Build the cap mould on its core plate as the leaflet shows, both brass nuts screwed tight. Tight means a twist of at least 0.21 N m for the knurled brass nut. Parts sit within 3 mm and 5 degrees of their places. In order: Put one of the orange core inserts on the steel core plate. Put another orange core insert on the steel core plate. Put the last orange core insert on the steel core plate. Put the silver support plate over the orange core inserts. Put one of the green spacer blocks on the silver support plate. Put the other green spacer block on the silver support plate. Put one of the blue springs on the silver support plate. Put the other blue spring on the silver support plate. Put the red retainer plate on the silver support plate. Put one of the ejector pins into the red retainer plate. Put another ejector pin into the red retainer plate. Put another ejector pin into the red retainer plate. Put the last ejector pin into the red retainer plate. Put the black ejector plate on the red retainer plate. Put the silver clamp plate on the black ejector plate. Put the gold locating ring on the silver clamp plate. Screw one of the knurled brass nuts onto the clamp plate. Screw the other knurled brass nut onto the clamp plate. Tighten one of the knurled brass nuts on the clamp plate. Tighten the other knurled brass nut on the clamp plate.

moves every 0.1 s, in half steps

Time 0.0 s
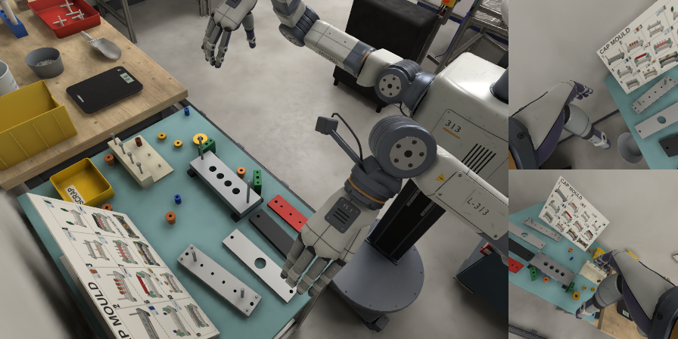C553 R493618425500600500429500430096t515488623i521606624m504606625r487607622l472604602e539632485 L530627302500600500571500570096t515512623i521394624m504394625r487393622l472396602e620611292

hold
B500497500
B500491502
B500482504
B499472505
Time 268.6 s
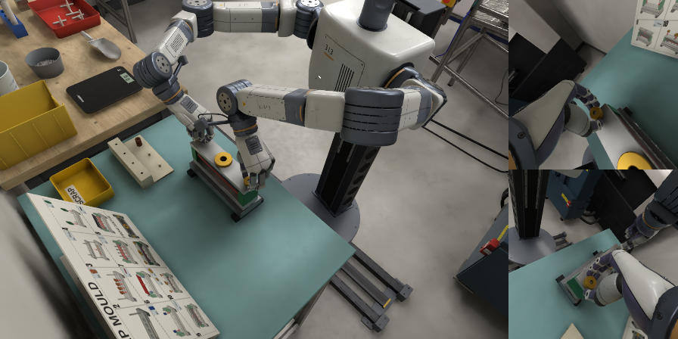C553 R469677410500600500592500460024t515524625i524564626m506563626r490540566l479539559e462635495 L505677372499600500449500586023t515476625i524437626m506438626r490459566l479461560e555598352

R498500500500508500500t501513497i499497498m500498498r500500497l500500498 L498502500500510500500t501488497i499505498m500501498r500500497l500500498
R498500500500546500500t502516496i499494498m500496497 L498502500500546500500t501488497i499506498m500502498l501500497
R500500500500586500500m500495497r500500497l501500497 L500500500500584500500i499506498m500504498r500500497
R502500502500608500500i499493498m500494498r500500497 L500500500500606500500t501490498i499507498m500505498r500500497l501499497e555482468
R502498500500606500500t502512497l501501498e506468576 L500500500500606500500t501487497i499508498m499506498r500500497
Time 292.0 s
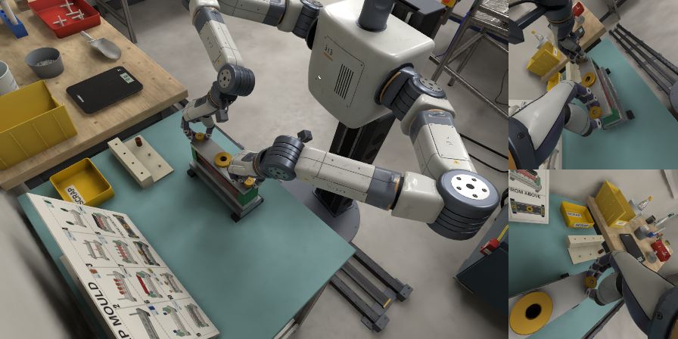C553 R469678411501600500402501518019t514528624i525562625m506563625r489543556l478542551e467611485 L504678372500600500570500428019t515472624i524437625m506438625r490458556l478458551e596622324

R500500502500596500500e538460419 L502500502500598500500
R500500502500588502500e541454430 L502500502500590500500
R501498504500570500500e532470448 L503498504500572500500
R501498504500554500500 L502500502500554500500
R501498504500536500500t508522493m500489495 L502498502500536500500
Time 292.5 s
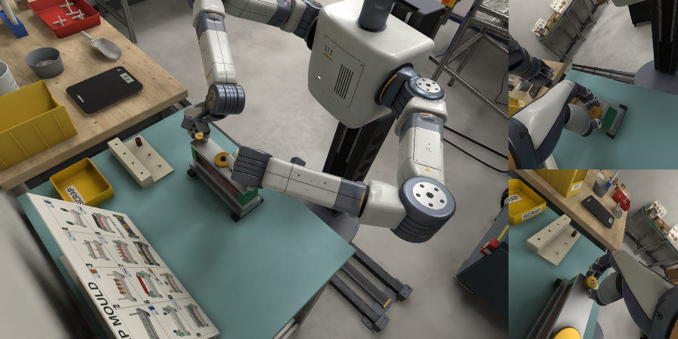C553 R468678411500600500432500574018t510528624i525561625m506563625r489543556l478542551e475603470 L505678372500600501512501401019t516472624i524438625m506438625r490458556l478458551e583631326

hold
hold
R500498502500500500500t511522493i497490497 Lt498482494r500499500
hold
Rt508517496i497492498m499492497 Lt498486496i499506498m500508497
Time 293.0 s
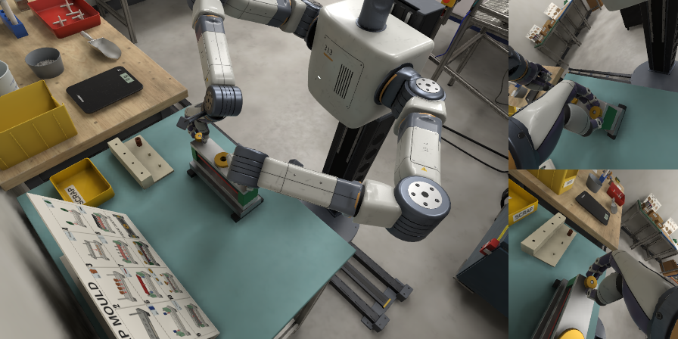C553 R468678411500600500435500576019t512528624i525561625m507563625r489543556l478542551e475604469 L505678372500600500508500400019t516472624i524438625m506439625r490457556l478458551e581631327

Rt502506499i499497499m500497499 Lt499495499i500502499m500503499
R500498502500492500500t499499500i500501500m500501500 L502498502500494500500t500501500i500499500m500499500r500501500
R500498502500462500500t499497500i501503500m500503500 L502498502500458500500t500503500i500497500m500497500
R502498502500430500500t499496500i501505500m500505500e492480538 L500498502498420500500t500505500i500495500m500495500
R502498500500414500500t502495500i500509500m500507500r500498504l501498502 L502498500498400500500t500505500i500494501m500491500r500501502l500500503
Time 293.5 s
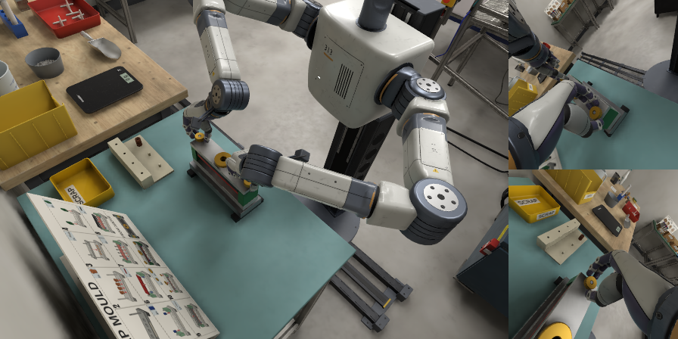C553 R469677411500600500414500552027t510524625i526565625m506567625r489543556l478542551e474602472 L505678373501600500542499409028t516477624i524433625m506434626r490458556l478458551e587630325

R502498500500412500500t503497500i499507500r500499503l500499503 L500498500500398500500t499502500r500501506l500501503e569464490
R500502500500418500500t504499500r500498507l501498506 L498500500500404502500t499500500m501496499r500501506l501502506e555452497
R498502500498422500500t503501500i499501500r500500504 L498500498500412502500i500499500m501500500l500501504
R500500500498428498500i499500500l500500503e486498568 L498498500500416502500r500500502l500500503
R500498500500430498500t501501500r500500502l500500502 L500498500500418500500r500500502l500500502
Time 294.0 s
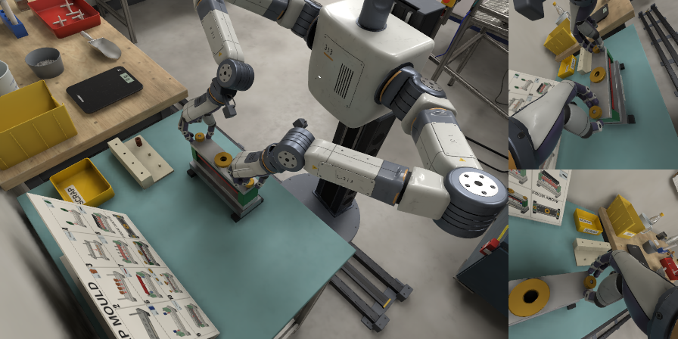C553 R469677411500600500401500485034t515522625i524571625m506571625r490541563l478540557e470601488 L505677372500600500594500467033t515478624i524430626m506429626r490459563l478460557e599620324

R500498500500428500500r500500502 L500498502500418500500r500500502e488496502
R500500500500424500500 L500500500500412500500r500500502e473528497
R500502500498418500500r500500502l501500501 L498502498500404500500r500500502l500500501
R500500498498436500500e493516557 L498500498500426502500
R498500500r500499501 L498498500498462500500
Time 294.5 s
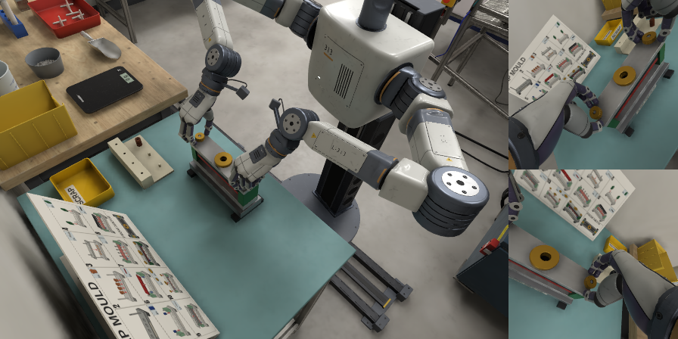C553 R469677411500600500428500431033t515522625i524571625m506571625r490541565l479539559e468604505 L504677372499600501594500535033t515478624i524430626m507429626r490460566l478460559e591621325

Rr500499501 L500500500l501501501
R502500498500500500500
L502502498500500500500
hold
hold
